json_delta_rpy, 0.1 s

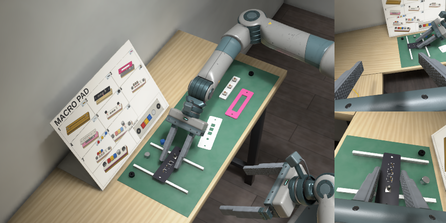R 687 -153 28, 47 61 -64, 79 -61 0, 47. L 534 153 320, 69 -43 -58, -57 -82 -7, 128. Base. Camera 721 806 1423, -2 -64 -76, -100 8 -4

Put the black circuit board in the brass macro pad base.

{"right": {"position": {"x": -0.5, "y": -0.1, "z": 6.0}, "grip": 0.33}}
